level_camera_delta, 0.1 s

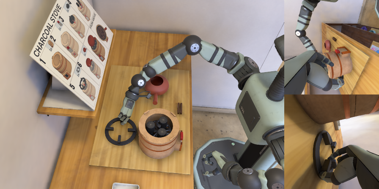R -95 1095 680, -47 88 -11, -9 -17 -98, 20, tips 13 17 104, 17 60 106, 5 37 53, -8 35 47. L 228 937 383, -62 78 5, -8 0 -100, 25, tips 12 -14 104, 13 -65 105, 5 -37 62, -9 -34 56. Base. Camera 1128, 0 80 60, 100 0 0

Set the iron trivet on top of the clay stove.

R501497500500500500485t502522494i499478493m500500500r500500500 L500500500500500500499t500499500i500500500m500500500r500500499 B500500500
